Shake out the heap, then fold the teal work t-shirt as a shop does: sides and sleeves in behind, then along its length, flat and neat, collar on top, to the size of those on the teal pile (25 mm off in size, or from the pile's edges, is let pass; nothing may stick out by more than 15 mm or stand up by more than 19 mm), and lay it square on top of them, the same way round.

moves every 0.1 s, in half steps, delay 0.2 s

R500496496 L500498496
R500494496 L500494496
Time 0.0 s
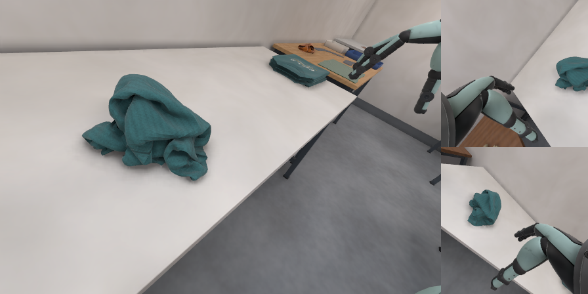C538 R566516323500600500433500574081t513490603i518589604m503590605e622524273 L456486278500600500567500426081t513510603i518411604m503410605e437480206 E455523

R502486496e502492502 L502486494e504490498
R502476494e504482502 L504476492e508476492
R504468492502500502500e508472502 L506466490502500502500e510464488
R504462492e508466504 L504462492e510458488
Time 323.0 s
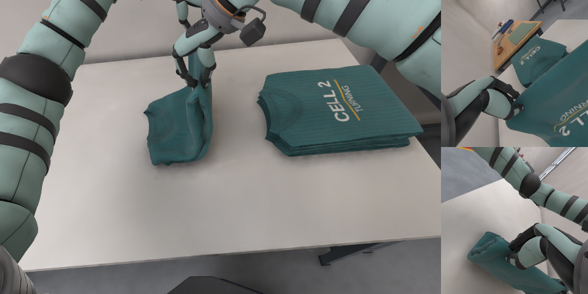C554 R481561330500600499401500512003t511529604i518544605m505546605e558532283 L478561375500600500403500477002t515466603i521452605m503451605e419547316 E518542

hold
hold
B502494500
B506483500
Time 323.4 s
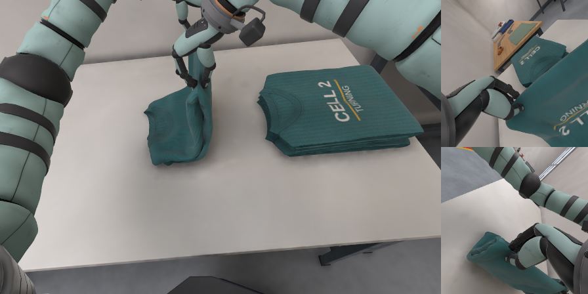C554 R481561330500600500401500512003t511529604i518544605m505546605e558532283 L478561375500600500403500477002t515466603i521452605m503451605e420547316 E518542

B511472500
B515461500
B518452501
B521446501
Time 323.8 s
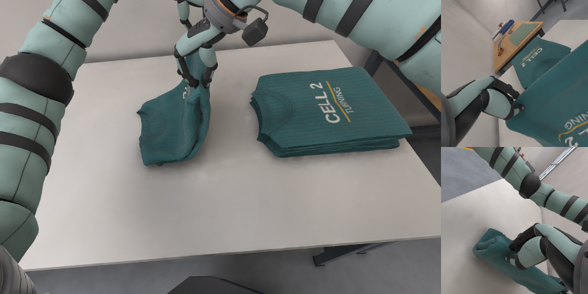C554 R483561330500600500401500512003t511529604i518544605m505546605e561533283 L479562375500600500403500477002t515466603i521452605m503451605e422547316 E518542

B522443500
B521443500
B520446500
B519451500
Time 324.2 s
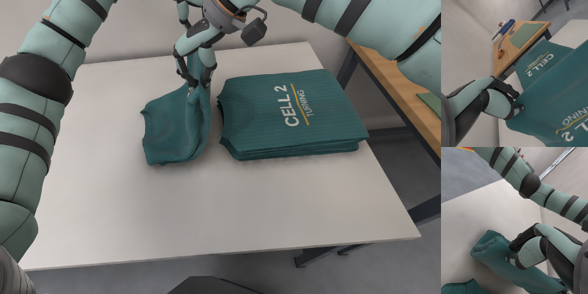C554 R481561330500600499401500512003t511529604i518544605m505546605e558532282 L478561375500600500403500477002t515466603i521452605m503451605e419547315 E518542

B516459501
B512470501
B507482500
hold
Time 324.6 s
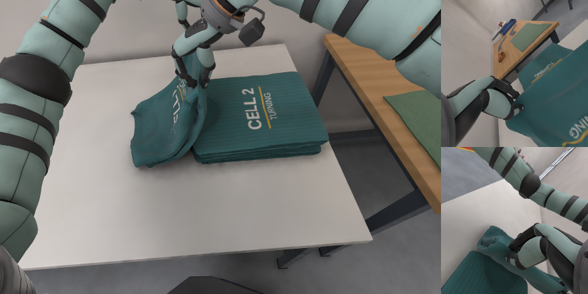C554 R481561330499600500401499512003t511529604i518544605m505546605e556532282 L477561375499600500403499477002t515466603i521452605m503451605e417547315 E518542

hold
hold
hold
hold
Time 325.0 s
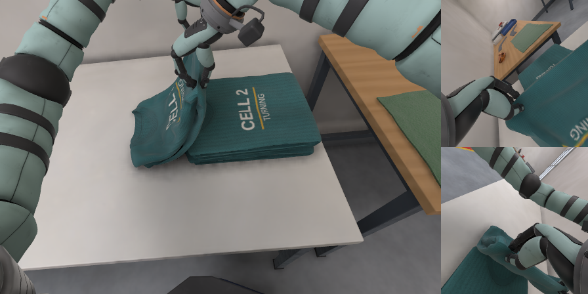C554 R481561330500600500401500512003t511529604i518544605m505546605e559532283 L478561375500600500403500477002t515466603i521452605m503451605e420547316 E518542

hold
hold
hold
hold
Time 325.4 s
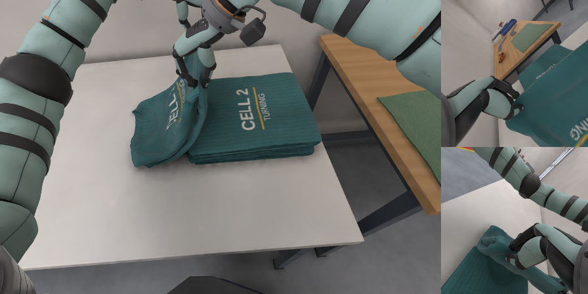C554 R481561330500600499401500512003t511529604i518544605m505546605e558532283 L478561375500600500403500477002t515466603i521452605m503451605e419547315 E518542

hold
hold
R510504497 L510502497
R516510497 L516510497500500502500
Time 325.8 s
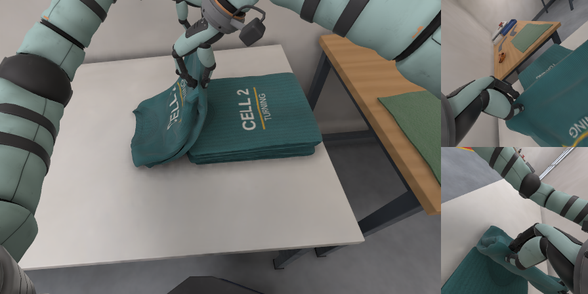C554 R481561330500600500401500512003t511529604i518544605m505546605e558532283 L478561375500600500403500477002t515466603i521452605m503451605e420547316 E518542

R522518499500500502500 L522518499
R528524502500500504500 L528524502500500502500
R532526502 L532528502
R532528500502500502500 L532526500500500502500
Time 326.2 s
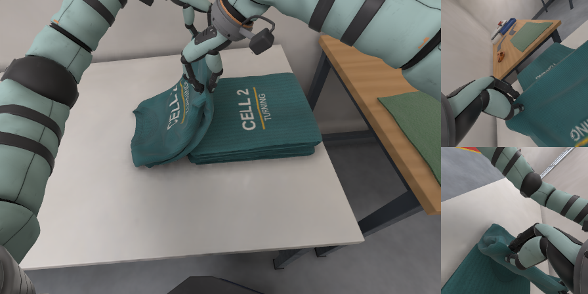C554 R485565330499600499401499512003t511529604i518544605m505546605e562535283 L481565375499600500403499477002t515466603i521452605m503451605e421548316 E518542

R530528498 L530526500500500502500
R532526500500500502500 L530526500500500502500
R532526502 L532526500500500502500
R532528502500500502500 L532526500500500504500
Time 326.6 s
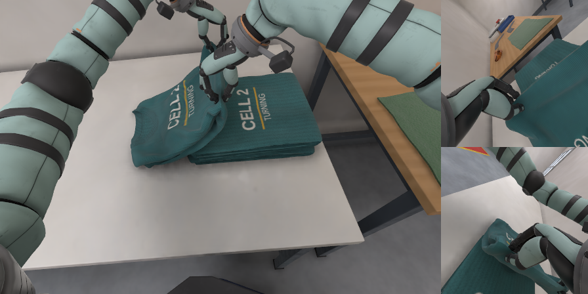C554 R492573331497600500401497512003t511529604i518544605m505546605e570542281 L489573376497600499403497477002t515466603i521452605m503451605e427552317 E518542

R530528500500500502500 L530526500
R532526500500502502500 L530526500500502502500
R532526500500500502500 L532526500500502502500
R530526500502500502500 L530524500500500502500
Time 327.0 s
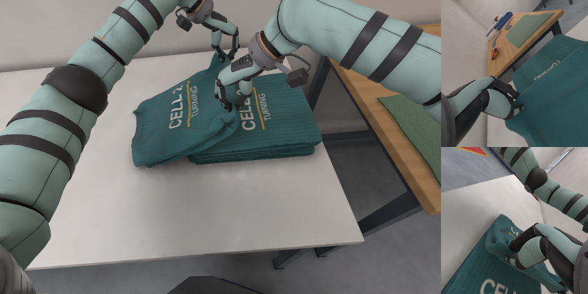C554 R499579331495600500401495512003t511529604i518544605m505546605e576547280 L495580376495600499403494478002t515466603i521452605m503451605e433554318 E518542

R524520500502500502500 L524520500
R518512499500500502500 L518512499
R510506499 L510504499
hold
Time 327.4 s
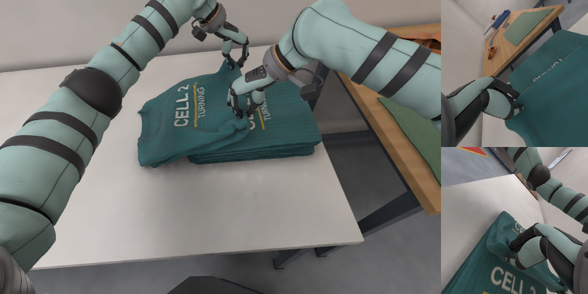C554 R504585331493600501401493512003t511529604i518544605m505546605e579552278 L500585377494600499403493478002t515466603i521452605m503451605e437556318 E518542

hold
L500496496500500502500
L500496496
hold
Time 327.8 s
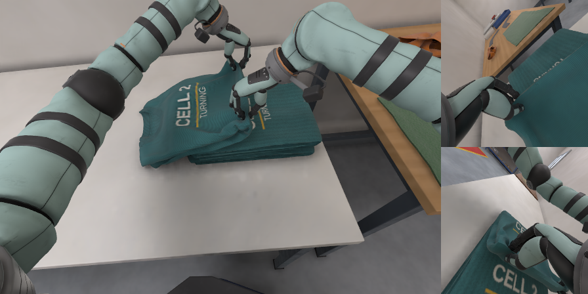C554 R504585331493600501401493512003t511529604i518544605m505546605e580552278 L501585377493600499403493478002t515466603i521452605m503451605e438556318 E518542

hold
hold
B502496500
B506485500
B511471500
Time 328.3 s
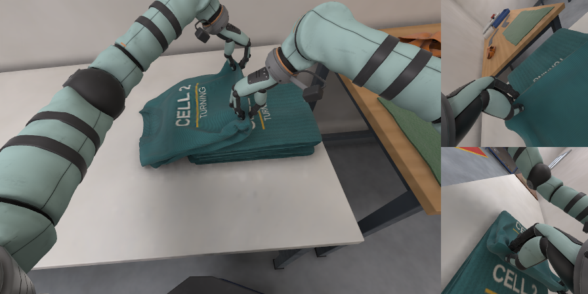C554 R504585331493600501401493512003t511529604i518544605m505546605e581552278 L501585377493600499403493478002t515466603i521452605m503451605e439556318 E518542

B515460500
B517454500
B517454500
B515461500
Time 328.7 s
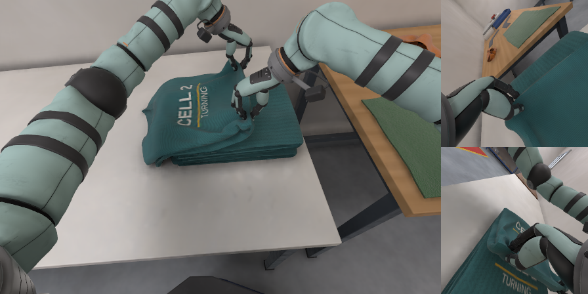C554 R505585332493600501401493512003t511529604i518544605m505546605e580552277 L502585377492600499403492478002t515466603i521452605m503451605e439556318 E518542

B510474500
B504489500
hold
hold
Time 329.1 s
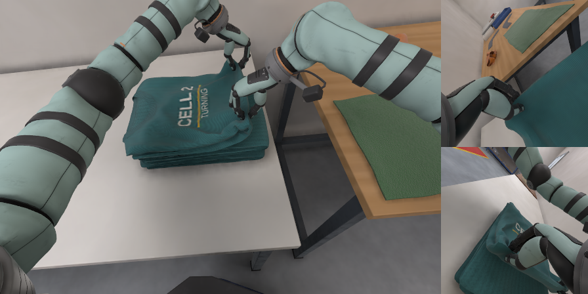C554 R503585331492600501401492512003t511529604i518544605m505546605e577552278 L500585377492600499403492478002t515466603i521452605m503451605e435556317 E518542

hold
L508498499500500500500
hold
hold
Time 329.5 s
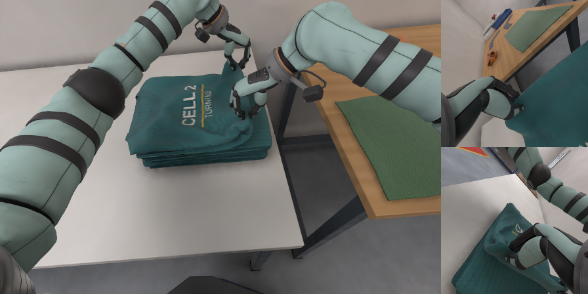C554 R504585332493600501401493512003t511529604i518544605m505546605e580552278 L501585377493600499403493478002t515466603i521452605m503451605e439556318 E518542

hold
hold
hold
hold
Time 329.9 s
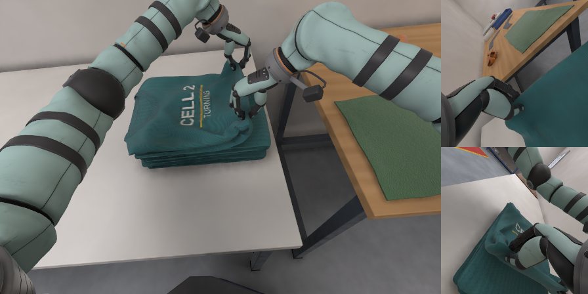C554 R504585331493600501401493512003t511529604i518544605m505546605e580552278 L501585377493600499403493478002t515466603i521452605m503451605e438556318 E518542

hold
R506498496500500502500 L506498496500500502500
R510500497500500504500 L510500497500500504500
R514504499502500506500 L514502497500500504500
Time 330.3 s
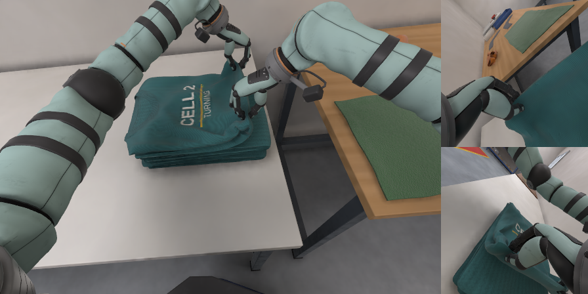C554 R504585331493600501401493512003t511529604i518544605m505546605e580552278 L501585377493600498403493478002t515466603i521452605m503451605e438556318 E518542

R518506499501500508500 L518504499498500506500
R520506499501500508500 L520506499497500508500
R520508499501500508500 L518506497499500508500
R518508499499500508500 L516508497500500506500
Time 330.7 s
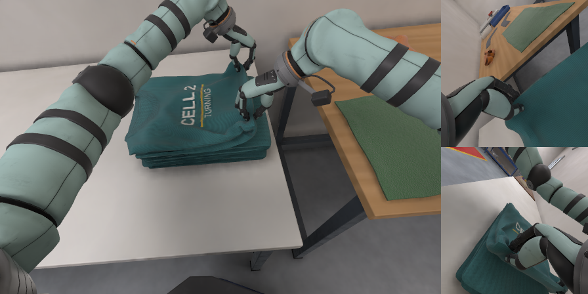C554 R508587332487599502402487512003t511529604i518544605m505546605e584556276 L505587377488599497403488478002t515466603i521452605m503451605e445554318 E518542

R516510497499500508500 L514508499500500506500
R514510499501500508500m499489495 L514508499497500508500
R514510499501500508500 L514510497497498508500
R514512499501500510500 L514510497500500506500
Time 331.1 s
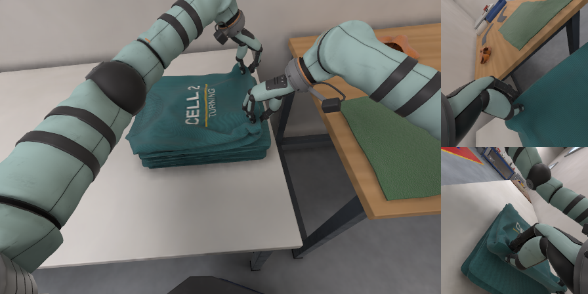C554 R511590332481598502403481512003t511529604i518544605m505546605e587560273 L508590377483598496404482478002t515466603i521453605m503451605e451552317 E518542

R512514497501500510500 L512512497500500506500
R512514497499500508500t505529487 L510514497500500506500
R510514499499500508500i498481491 L510514497500500506500
R508512499 L508512495500500506500
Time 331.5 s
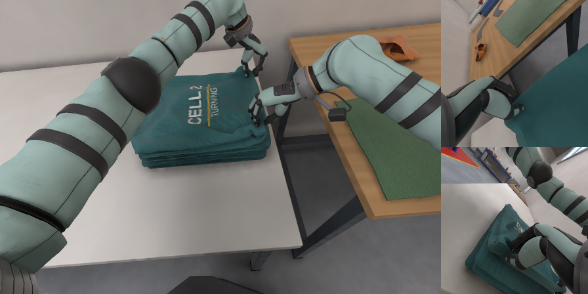C554 R514593332474597503404474512003t511529604i518544605m503546605e588565271 L510593378478597495405477478002t515466603i521453605m503451605e458551316 E518542

R506508498502500504500t505529486m501488494 L504506494500500504500i496518491
R502504498 L500502494
Rt505530486i497481490
hold
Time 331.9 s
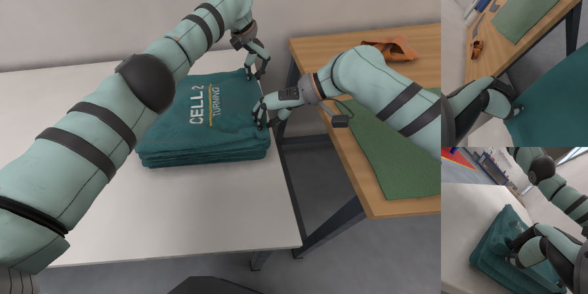C554 R515595332471596504405471511003t511529604i518544605m503546605e589568270 L512595378475597494406474479002t514466603i518452605m503451605e463550315 E518542

hold
Ri497481490 Li501519491
R502500498 L498498494
Rm502488494 L498500494
R502500496 L500502494
R504502496498502500500 L500502494500498498500
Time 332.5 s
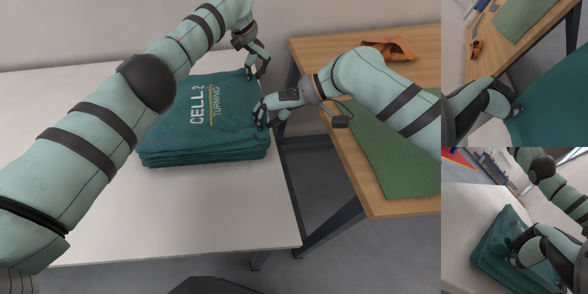C554 R515596332471596504405471511003t511529604i518544605m502545605e589568270 L512595378475597495406474479002t513466603i516452605m503451605e463549315 E518542

R504502496 L501502492
L498502494500500498500
R502500498 L498500494
hold
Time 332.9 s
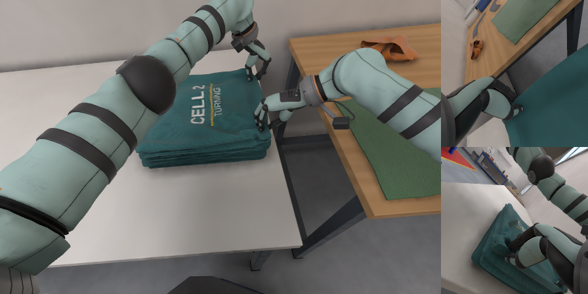C554 R516596332471596503405471513003t511529604i518543605m507545605e590569269 L512596378476597494406475478002t513466603i516452605m503451605e463550315 E518542

hold
R502500498 L500500494t503475487
Rt504524490i498487494m497491496 Lt502481492i501514494m501507497
R504500496t502509497i499499498m497500498 L502500494t501496498i502504498m501501498
Rt501502500i499505500m497503500 Lt500505501i502498500m501498500
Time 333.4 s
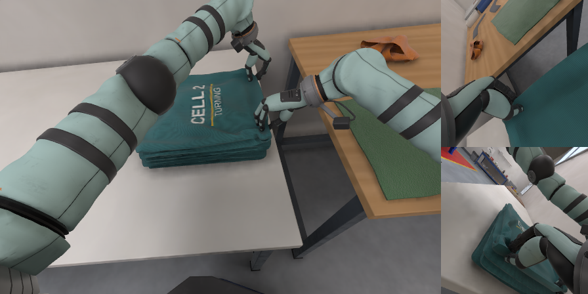C554 R516596332471596503405471513003t511529604i518543605m507545605e590569269 L513596378476597494406475478002t513466603i516452605m503451605e464550315 E518542

R504500498t501496500i499511500m498509500 L502500494t499510501i501494500m500495500
R504498500t502499500i499506500m498504500 Lt499508501i500497500m500497500
R504496498t502494500i499510500m499509500 L500498494t499511501i500494500m500494500
Ri499509500m499508500 Lt499509501i500496500m500496500
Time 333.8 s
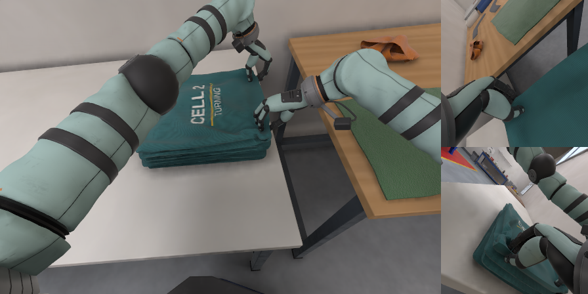C554 R516596332471596503405471512008t511528605i518548605m504549605e590569269 L513596378476597494406475478009t513470604i518448605m504448605e465550315 E518542

Rt500496500i499508500 L499496492t499508500i500498500m500498500
Ri500502500m500502500
Ri501498500m501498500
Rt500503500i501500500m501500500 Lt500501500
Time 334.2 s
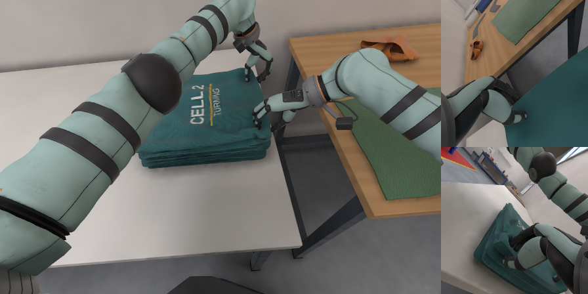C554 R517596332471596503405471513024t513523605i517560605m503559605e590569268 L514596378476597494406475478025t513481605i518443605m503443605e466549314 E518542

Rt500508498i500498499m501499499 Lt500499500
R500498498t501513497i500495499m500497499
Rt501512497i500494499 Lt500498500
R502496498500498498500 L501496492500500496500t500498501
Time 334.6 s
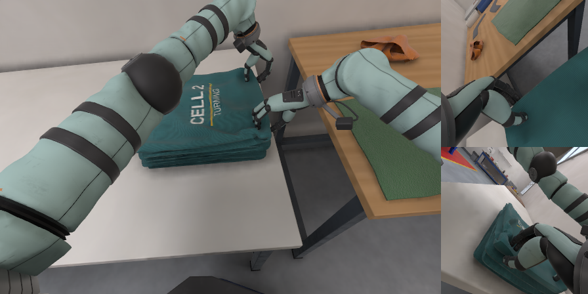C554 R517596332471596503405471513019t513526604i518558605m504558605e590569268 L514596378476597494406475478025t513481604i518444605m503444605e466549314 E518542

R506496498500498496500t500503499m500498500 L504494492503500492500t500497501
R514494499501500492500t500499500i500499500 L508494493505500488500
R520492501501500488500t500498501i500500501m500499500 L514492493505500482500t500497500
R524492502501500488500t500497501i500501500 L518492493505500482500
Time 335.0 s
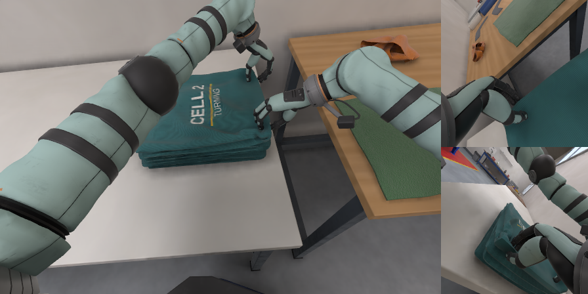C554 R519596332474597503404474512009t513533602i518554604m503556605e591567269 L515596378481598496404481478023t513479605i518444605m503444605e462551315 E518542

R526494500499500488500t500497501i500501500 L522494495505500484500t499498499
R526494500499500488500m500499500 L522492495505500484500
R522492499499500490500 L516492495505500486500t500500499
R514488499499500492500 L508490497503500488500
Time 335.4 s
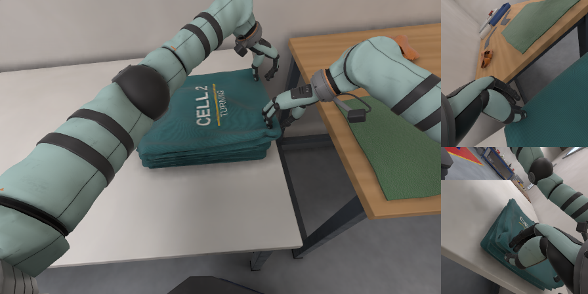C554 R524595332482598502402482512013t513530603i518556605m503556605e592564269 L520595378492600498403492478021t512477605i518444605m503444605e459554315 E518542

R506486498500500494500t499493501i500500501m500501501 L502486494503500490500
R502484498500500494500 L498482494
R500486498t500494501m500501500 L496486496500500498500
hold
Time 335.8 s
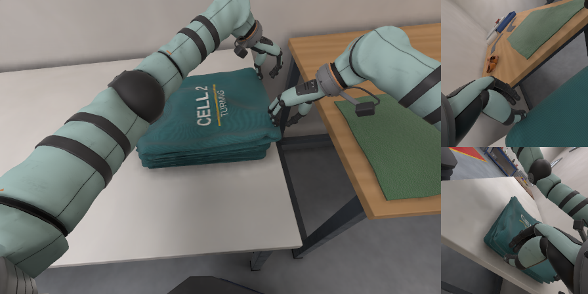C554 R527593332487599501402487512016t513527604i518556605m503555605e593561269 L522593378500600500403500477021t513477604i518444605m503444605e456557316 E518542

hold
R500496496500500502500t500499500 L491480491500500498500
R500492496 L479462485502500496500
R498490494502500504500 L467452476502500494500
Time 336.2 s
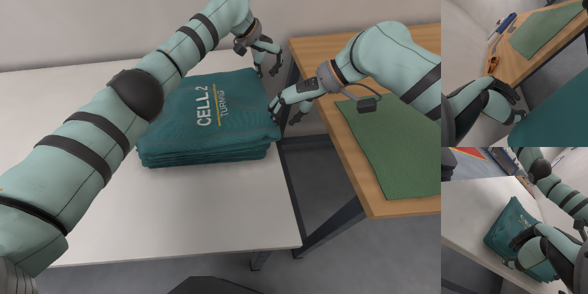C554 R527592332488599501402488512020t513523605i518556606m503556605e593560269 L521591377501600500403501477021t513477604i518444605m503444605e454556316 E518542

R496492494502500506500 L458452469500500494500
R498494496502500506500 L452466465500502496500
R498496496500500504500 L448482463
R498496496500500502500 L445490458
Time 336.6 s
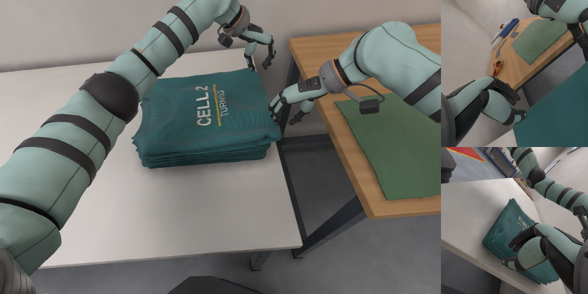C554 R527591332484599502402484512021t513523605i518556606m503556605e594561269 L513582372505600502403505478021t513477604i518444605m503444605e440559317 E518542

R498496496500500502500 L443492454
R498496496500500504500 L441492450498500500500
L439492448
R500496498502500502500 L437494446
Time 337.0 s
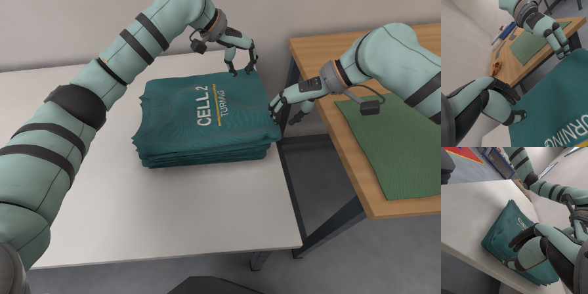C554 R527591331482598502402482512021t513523605i518556606m503556605e594561268 L500581364505600502403505478021t513477604i518444605m503444605e423562315 E518542

R500496498502500502500 L437496446
R498498496500500502500 L437494444
R498498496500500502500 L435494444
R500496496500500502500 L435496444
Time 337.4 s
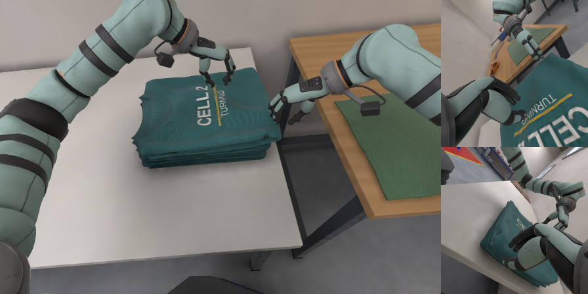C554 R526591331480598503403480512021t513523605i518556606m503556605e595562268 L486580353505600502403506477021t513477604i518444605m503444605e405562308 E518542

R500496498500500502500 L439496444
R500498498500500504500 L441496444
R500498496 L441498446
R500496496502500502500 L443502446498500502500
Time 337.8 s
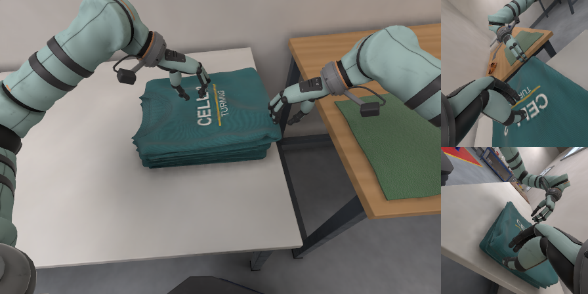C554 R526591331479598502403479512021t513523605i518556606m503556605e595562268 L473580343505600502403506477021t513477604i518444605m503444605e393560301 E518542

R498496496502500504500 L447508449498500504500
L449520449496500506500
R500498494500500504500 L451528451496502506500
L460526459498502506500
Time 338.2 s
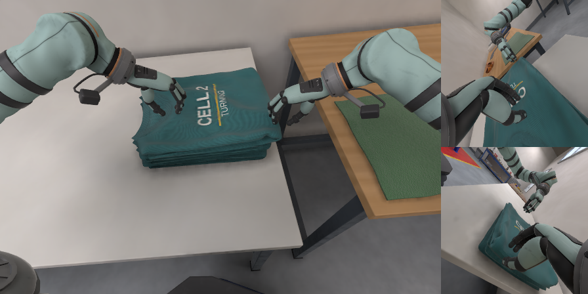C554 R526591331476597503404476512021t513523605i518556606m503556605e595564267 L459583331503600501403503477021t513477604i518444605m503444605e377554285 E518542

R500498496500500502500 L472518470
L485508483
hold
R502496498 L500498498500500502500
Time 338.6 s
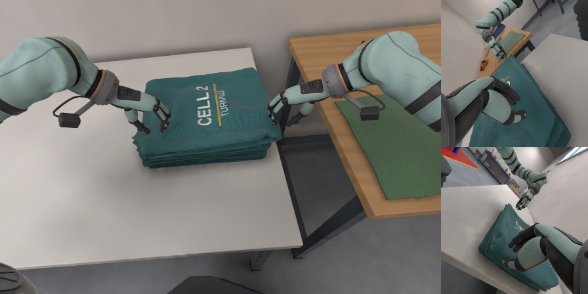C554 R525591331475597503404474512021t513523605i518556606m503556605e595565267 L452587326501600500402501478021t513477604i518444605m503444605e372552277 E518542

hold
hold
R500500498 L500500496
R500502498 L500504496
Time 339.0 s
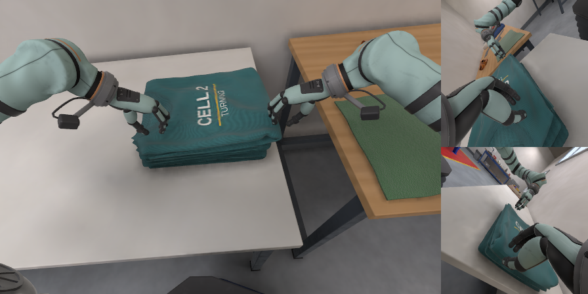C554 R525591331475597503404474512021t513523605i518556606m503556605e595564267 L452588326500600500402500478021t513477604i518444605m503444605e372552277 E518542

R500504498 L500508496
R500504500 L500508496
R502504500 L500506496
R502504498 L500506496
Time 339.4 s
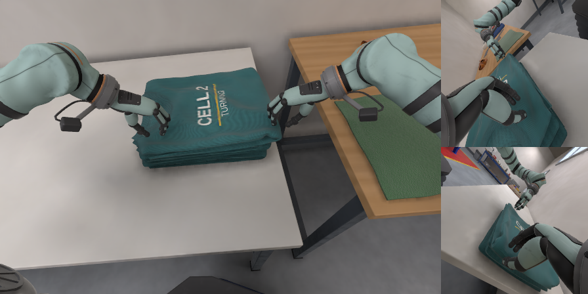C554 R525592331475597503404474512021t513523605i518556606m503556605e595565267 L452590325500600500402500478021t513477604i518444605m503444605e372553277 E518542

R500504498 L502508496
R500504500 L502508496
R502504500 L500506498500498500500
R502502500 L500506498
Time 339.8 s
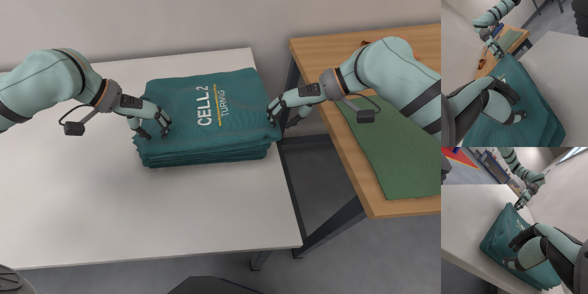C554 R525594332475597503404474512021t513523605i518556606m503556605e594566267 L452592325500600500402500478021t513477604i518444605m503444605e372554277 E518542

R500502498502500502500 L500506496
R500504498 L500506496
R500504500 L500506496
R500504500 L500506496e506518504
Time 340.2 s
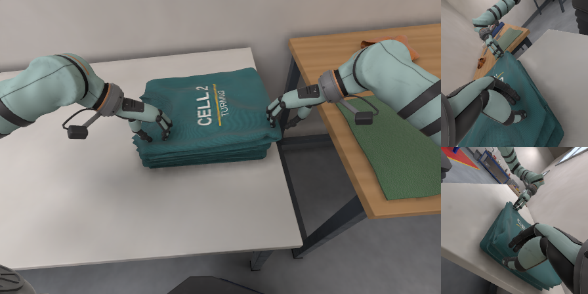C554 R525595332474596503404474512021t513523605i518556606m503556605e594567267 L452594325500600500403500477021t513477604i518444605m503444605e372555276 E518542

R500504498 L500506496e506518504
R500504498 L500508498e504510504
R500502500 L500508496e504506504
R502496498 L500496498e502502504
